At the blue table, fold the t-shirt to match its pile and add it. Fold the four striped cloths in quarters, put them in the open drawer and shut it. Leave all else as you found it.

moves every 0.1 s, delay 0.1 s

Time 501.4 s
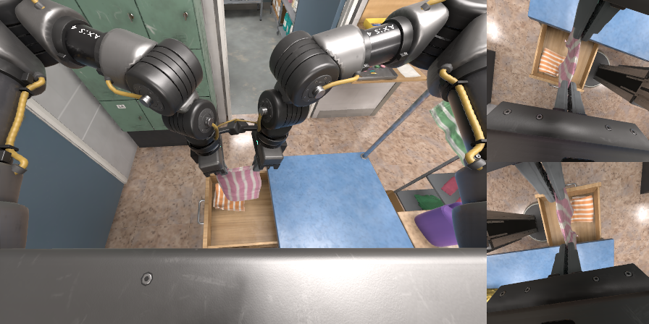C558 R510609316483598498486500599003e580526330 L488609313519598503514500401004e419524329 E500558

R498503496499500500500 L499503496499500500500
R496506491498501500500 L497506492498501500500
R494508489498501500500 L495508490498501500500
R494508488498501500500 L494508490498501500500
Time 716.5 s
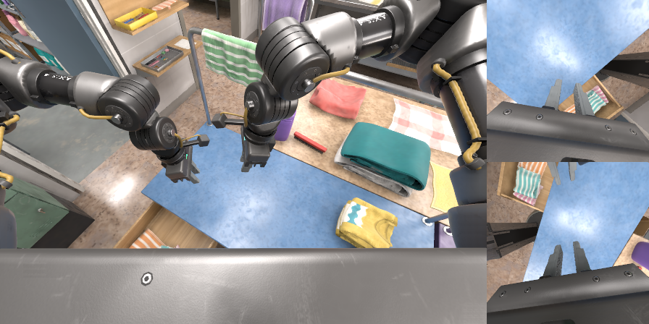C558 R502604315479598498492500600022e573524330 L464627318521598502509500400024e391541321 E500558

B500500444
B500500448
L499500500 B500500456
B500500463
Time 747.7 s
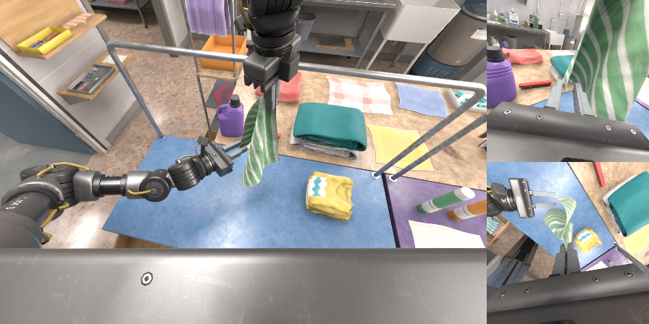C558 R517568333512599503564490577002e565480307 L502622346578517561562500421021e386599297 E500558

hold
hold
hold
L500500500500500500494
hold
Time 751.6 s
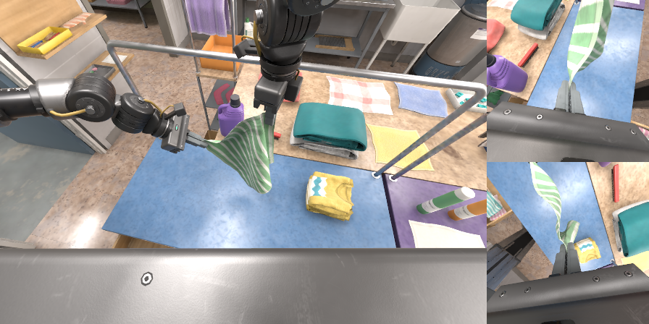C558 R517577329501600503542497590002e573485311 L470615341566574512493522403002e370547306 E500558

R499508495500498501500 L487495498499502511500e508476506
R498508495500497501500 L487494498499502511500e508476506
R497509495500497501500 L487494498498502511500
R497510495500497501500 L487494497498502511500
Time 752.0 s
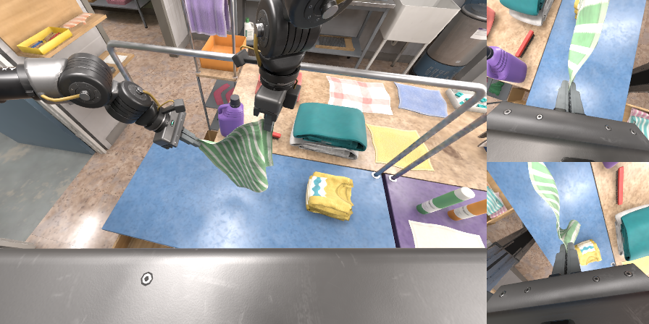C558 R516581328500600503539497592002e574487313 L465613340554584509487519403002e373538308 E500558

R498510495 L487494498499502511500
R498510496500498501500 L488494498499502511500
R498511496499497501500 L489494498499501511500
R498511496 L489494498499501510500
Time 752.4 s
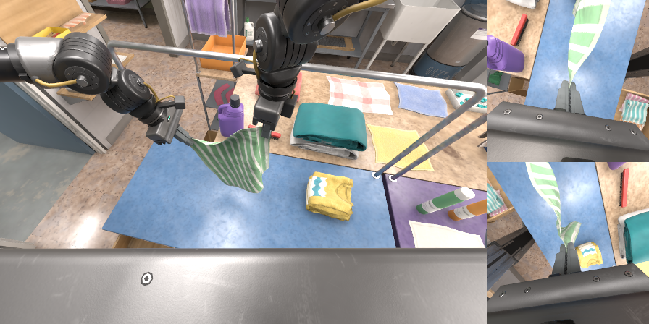C558 R515585326498600503536498593002e573490315 L460610340541591506483514403002e376531310 E500558

R498511495500498501500e497505503 L489494498498501510500
R497512495500498501500e496504503 L490494498498502510500
R497512496500497501500 L490494498499502509500
R497511496500497501500 L491494498499501509500
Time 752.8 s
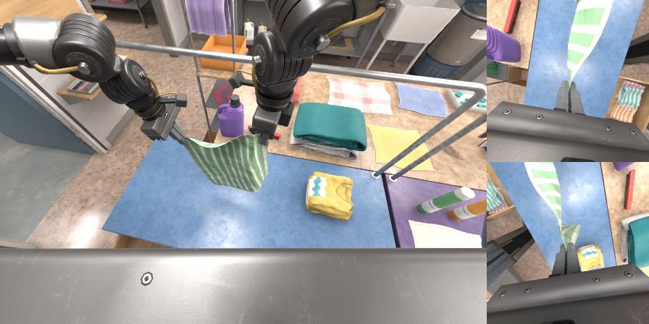C558 R514590324497600502533499594002e572492317 L455608339528596504479510403002e381524313 E500558

R497512496500498501500 L491494498499501509500
R497512496500498501500 L492493499499501509500
R497512496500498501500 L492494499499502509500
R497511496500498500500 L493494498499502508500
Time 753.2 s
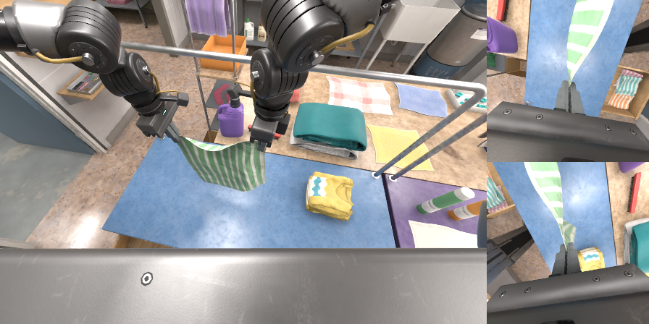C558 R513595322496600502530499595002e571495319 L451605338516599502477506403002e386519314 E500558

R497511496500498500500 L493494498499501508500
R496511497500498501500 L493493499499501508500
R496511497 L494494499499501507500
R497510497499499501500 L495494499499501507500
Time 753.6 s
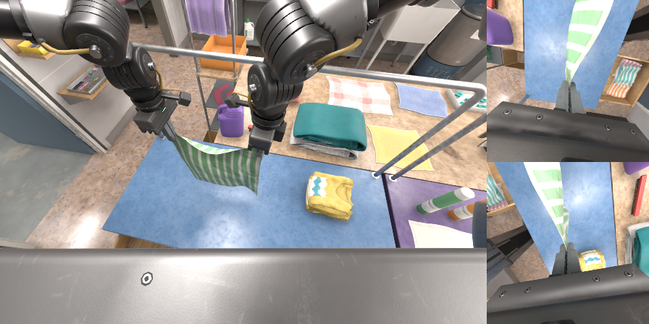C558 R512600321495600502527499596002e569499321 L449603338505600501474502403002e391515316 E500558

R498506498
R499502499500499500500
L500500499
hold
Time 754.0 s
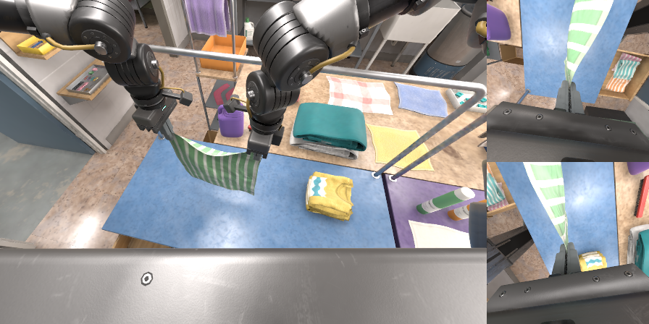C558 R511602320495600501526500596002e568501322 L447602338500600500474500404002e394512316 E500558

hold
hold
hold
L502500500
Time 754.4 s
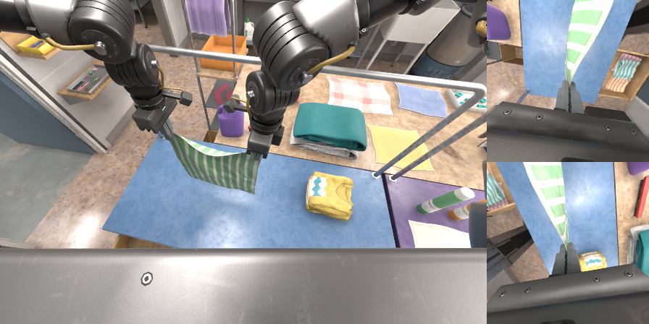C558 R511602320495600502526500596002e568501322 L448602338500600500474500404002e394512317 E500558

hold
hold
hold
hold
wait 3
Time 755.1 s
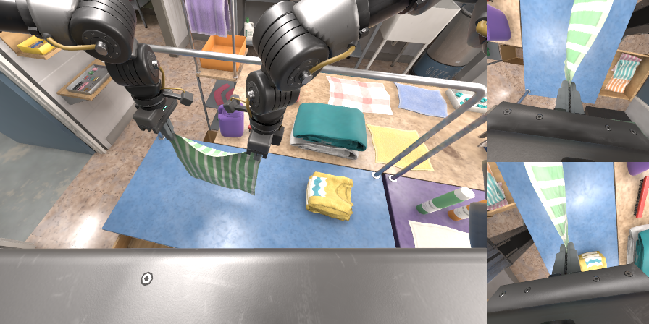C558 R511602320495600502526500596002e568501322 L448602338500600500474500404002e394512317 E500558

hold
B500500503
B500500514
B500500531
L498500499 B500500548
R496500499 B500500559
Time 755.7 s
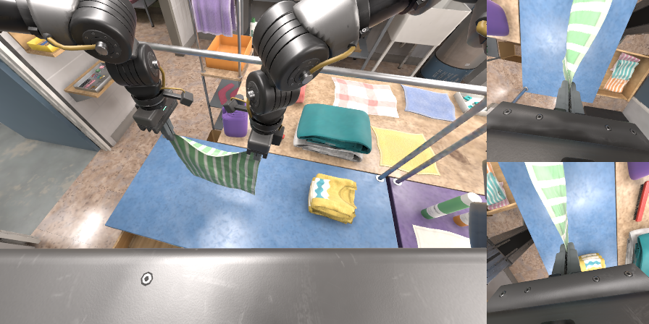C558 R510602320494600502526500596002e567501322 L448601337500600500474500404002e393512317 E500558

L495500499 B500500564
L497500499 B500500563
B500500557
B500500544
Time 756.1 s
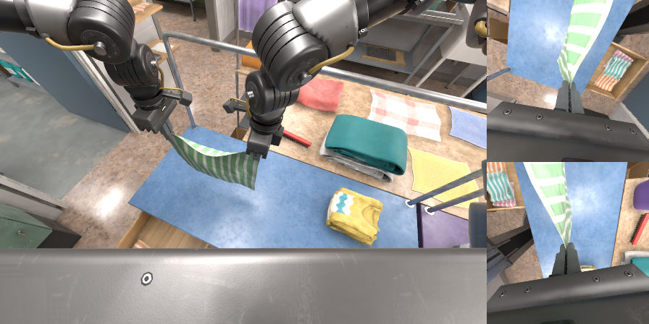C558 R511602320495600501526500596002e568501322 L448602337500600500474500404002e394512316 E500558

B500500527
L504500500
R503500501 L504500501
hold
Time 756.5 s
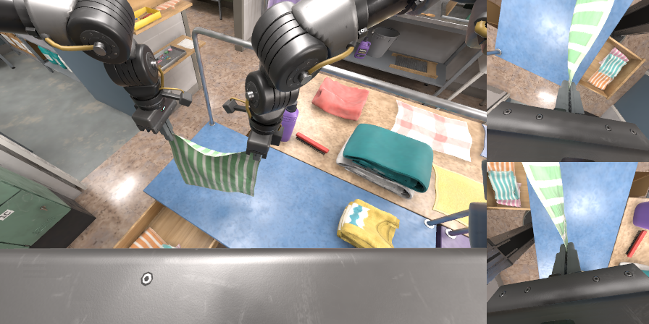C558 R511602320495600502526500596002e568501322 L448602337500600500473500404002e394512317 E500558

hold
hold
hold
hold
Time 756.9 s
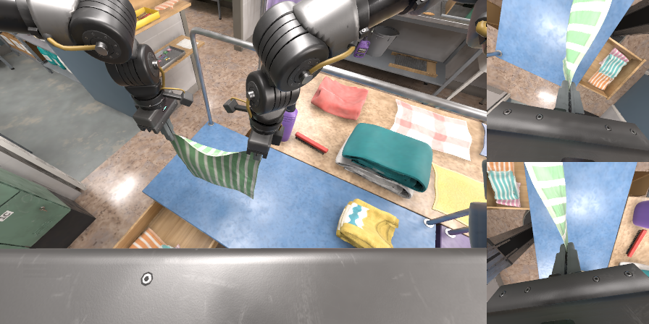C558 R511602320495600501526500596002e567501322 L448602337500600500473500404002e394512317 E500558

hold
hold
hold
hold
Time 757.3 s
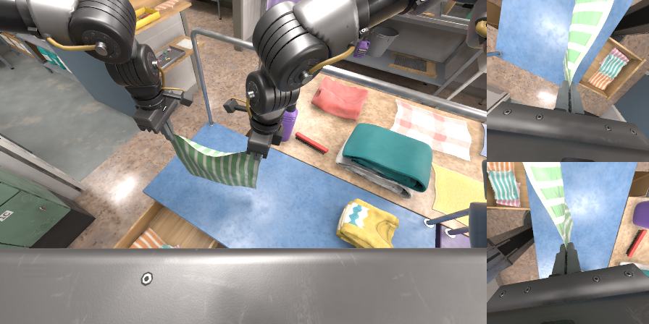C558 R511602320495600502526500596002e568501322 L448602337500600500473500404002e394512317 E500558

hold
hold
hold
hold
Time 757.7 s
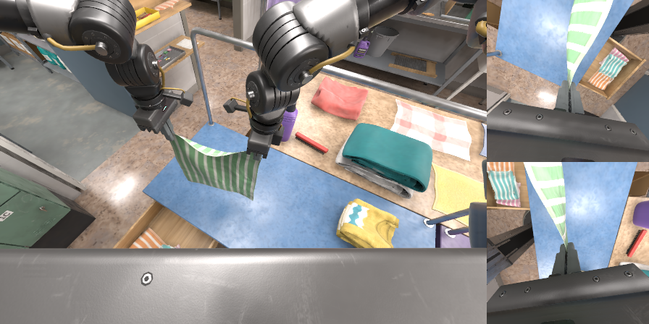C558 R511602320495600502526500596002e568501322 L448602337500600500473500404002e394512317 E500558

hold
hold
hold
hold
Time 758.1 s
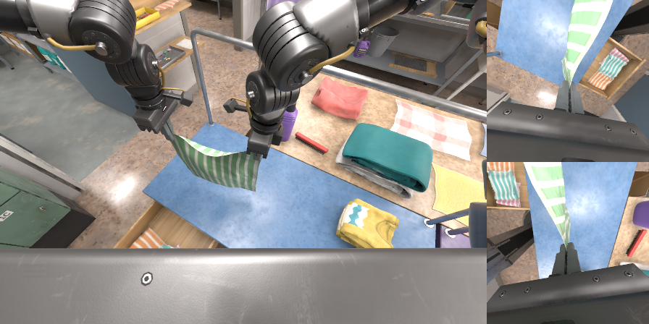C558 R511602320495600502526500596002e568501322 L448602337500600500473500404002e394512317 E500558

hold
hold
hold
hold
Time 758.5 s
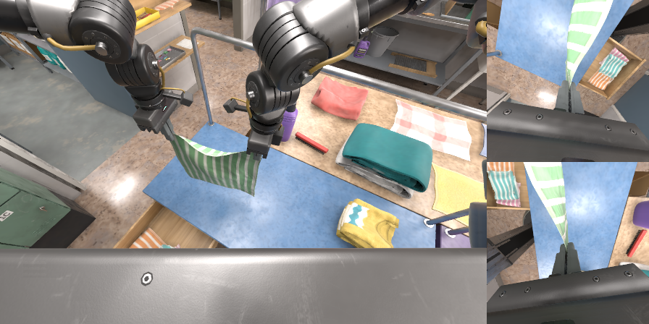C558 R511602320495600502526500596002e568501322 L448602337500600500473500404002e394512317 E500558

hold
hold
hold
hold
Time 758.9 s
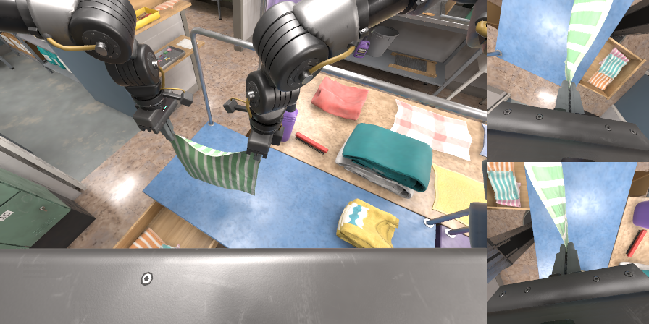C558 R511602320495600502526500596002e568501322 L448602337500600500473500404002e394512317 E500558

hold
hold
hold
hold
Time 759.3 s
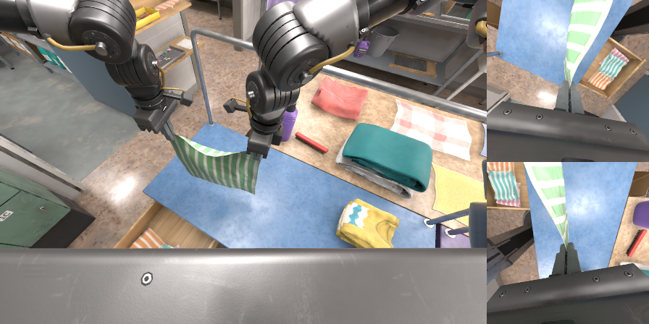C558 R511602320495600502526500596002e568501322 L448602337500600500473500404002e394512317 E500558

hold
hold
hold
hold
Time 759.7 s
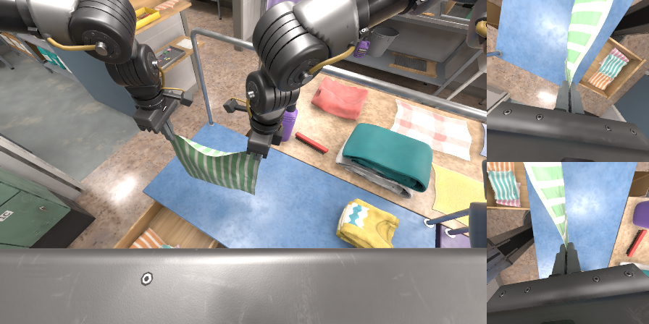C558 R511602320495600502526500596002e568501322 L448602337500600500473500404002e394512317 E500558

hold
R495501495500501500500 L496501499500501500500
R490503490500502500500 L492503498500503500500e495497496
R487504488500503500500 L489504497500503500500e493497495
R487504488500504500500 L488504497500503500500
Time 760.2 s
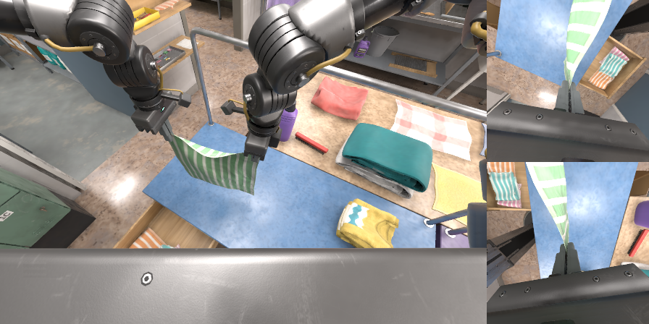C558 R509602319495600502528500596002e565501322 L446602337500600500472500404002e393512316 E500558

R488505488500504500500 L489505498500503500500
R488506489500504500500 L490506499500504500500
R489507490500504500500 L491507501500504500500
R489508491499504499500 L491508501500504500500
